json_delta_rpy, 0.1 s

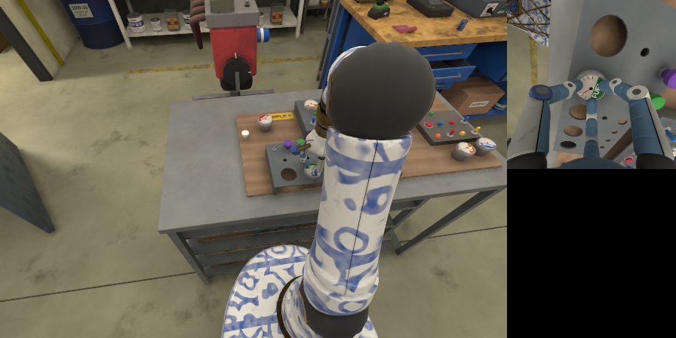R 439 -113 952, 0 1 -100, 98 -22 0, 29, tips 0 -24 146, 18 11 145, -19 11 145. Base. Camera 14 140 1542, 60 -9 -80, -14 -99 0

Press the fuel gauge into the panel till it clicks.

{"arm": {"position": {"x": 0.2, "y": 0.1, "z": -1.0}, "grip": 0.25}}
